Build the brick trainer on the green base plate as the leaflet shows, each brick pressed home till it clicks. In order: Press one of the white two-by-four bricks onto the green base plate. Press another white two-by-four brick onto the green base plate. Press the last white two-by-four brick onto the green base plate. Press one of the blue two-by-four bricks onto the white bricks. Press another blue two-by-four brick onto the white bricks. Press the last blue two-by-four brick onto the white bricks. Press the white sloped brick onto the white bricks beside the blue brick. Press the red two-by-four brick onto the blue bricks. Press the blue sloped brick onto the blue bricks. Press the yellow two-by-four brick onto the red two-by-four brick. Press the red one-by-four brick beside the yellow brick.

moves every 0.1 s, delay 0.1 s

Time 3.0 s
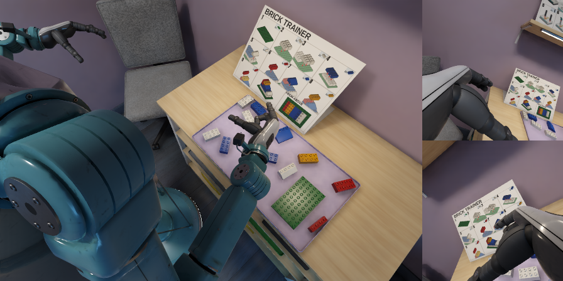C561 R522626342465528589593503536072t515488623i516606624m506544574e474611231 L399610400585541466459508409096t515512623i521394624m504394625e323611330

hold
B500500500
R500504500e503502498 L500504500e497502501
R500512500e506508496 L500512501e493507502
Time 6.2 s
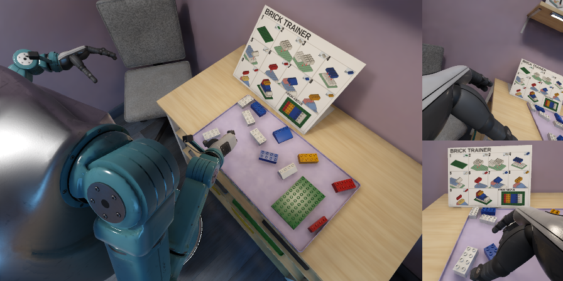C561 R497663341474575561592500539052t515501625i516592626m506543575e461632234 L399632400585541466459507409096t515512623i521394624m504394625e316629331

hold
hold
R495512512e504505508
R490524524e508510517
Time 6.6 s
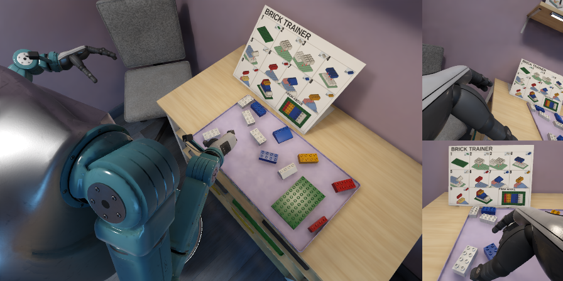C561 R497665343474576560592500540052t515501625i516592626m506544575e462633235 L399632400585541466459508409096t515512623i521394624m504394625e316629331

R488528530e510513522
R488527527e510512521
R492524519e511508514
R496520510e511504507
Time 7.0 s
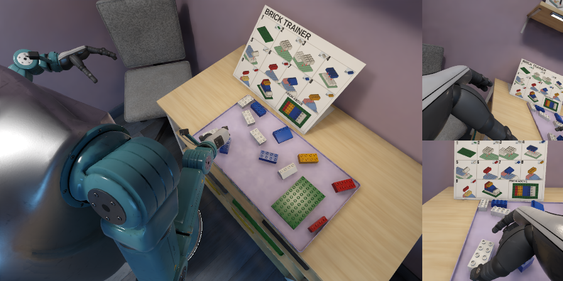C561 R492675353474576560592500540052t515501625i516592626m506544575e465637242 L399632400585541466459507409096t515512623i521394624m504394625e316629331

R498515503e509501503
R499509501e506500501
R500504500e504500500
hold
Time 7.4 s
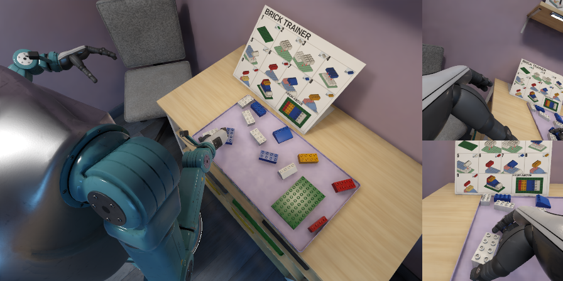C561 R492680355474575560592500540052t515501625i516592626m506544575e469638244 L399632400585541466459508409096t515512623i521394624m504394625e316629331

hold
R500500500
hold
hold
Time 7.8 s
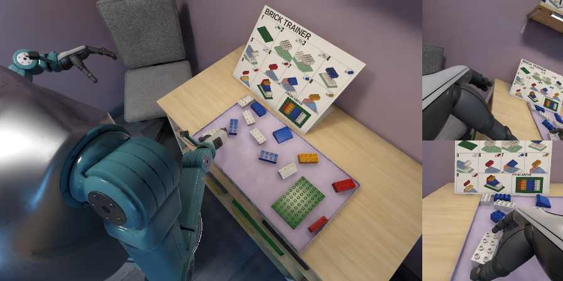C561 R492681355474576560592500540052t515501625i516592626m506544575e469638244 L399632400585541466459508409096t515512623i521394624m504394625e316629331

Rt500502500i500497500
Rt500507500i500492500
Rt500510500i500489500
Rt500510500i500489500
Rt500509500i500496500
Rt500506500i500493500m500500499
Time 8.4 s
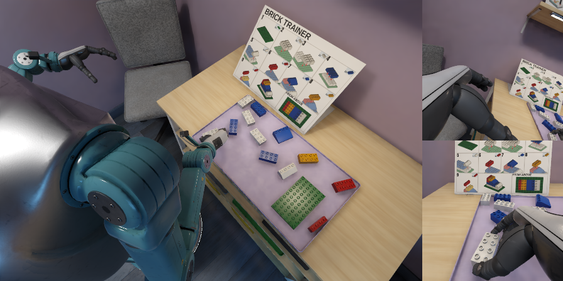C561 R492681355474576560592500540040t515509625i515584626m506544575e469638244 L399632400585541466459508409096t515512623i521394624m504394625e316629331

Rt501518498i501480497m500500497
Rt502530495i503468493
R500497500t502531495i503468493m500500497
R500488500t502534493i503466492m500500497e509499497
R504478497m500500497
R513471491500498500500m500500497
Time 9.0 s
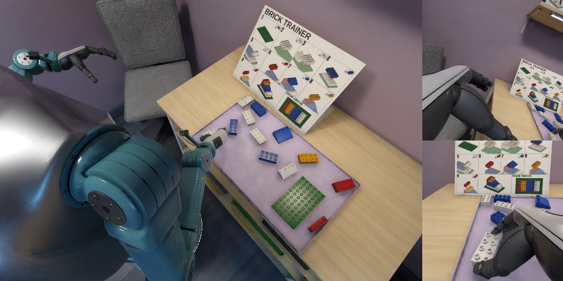C561 R492677355474576560592500540038t515510625i514581625m506544570e472637243 L399632400585541466459508409096t515512623i521394624m504394625e316629331

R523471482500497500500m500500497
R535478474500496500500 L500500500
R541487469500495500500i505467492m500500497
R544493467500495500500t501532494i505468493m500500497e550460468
